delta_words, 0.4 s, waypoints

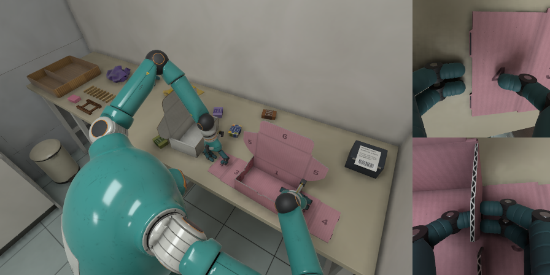R 282 841 466, 41 74 53, 78 2 -63, 0, tips 0 -11 129, 12 6 131, -12 5 130. L -24 852 670, 16 98 -12, 76 -20 -62, 35, tips 0 27 130, 12 -25 130, -12 -25 130. Base. Camera 855, -7 71 70, 100 10 0

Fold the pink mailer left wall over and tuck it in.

R down 7 tipaway 1 tipright 1t500504498i500494496m500497499 L right 15 down 1 near 10 tipaway 0 open 1t500500500i500499502m500499502 B500500500
